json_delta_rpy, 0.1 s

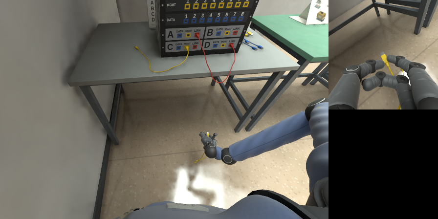R 624 -402 308, 71 -28 -65, -59 -74 -32, 0, tips 0 -8 169, 15 18 176, -15 -25 119. Base. Head -7 49. Camera 131 -16 1258, 64 -8 -76, -13 -99 0

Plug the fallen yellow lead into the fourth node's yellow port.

{"arm": {"position": {"x": 0.6, "y": -0.1, "z": 9.6}}}
